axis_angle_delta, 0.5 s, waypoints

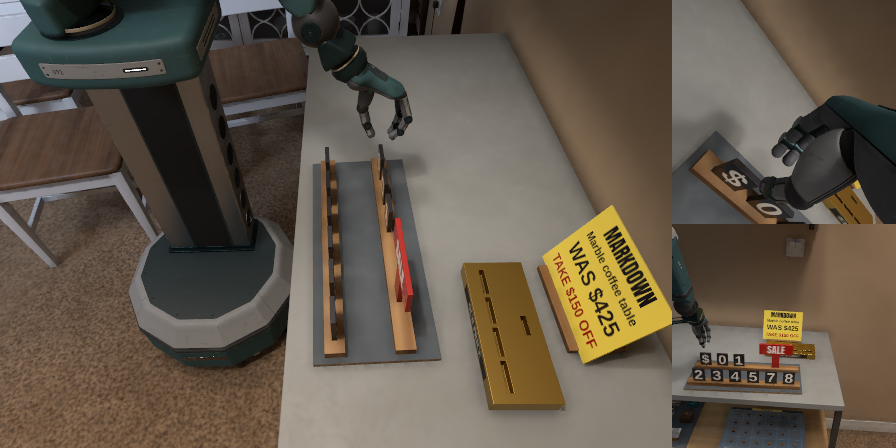R 146 523 136, 16 0 -99, -3 100 0, 24, tips 15 27 124, 21 66 125, 4 67 125. Base. Camera 815 449 663, -64 -2 -77, 1 100 -4

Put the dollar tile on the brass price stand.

position: 0.0 -0.1 -1.1; rotation: 0.79 -0.56 -0.27 0.1; gripper: 2.3; thumb: 0.0 0.2 0.0; index: 0.0 -0.1 0.0; middle: 0.0 0.0 0.0
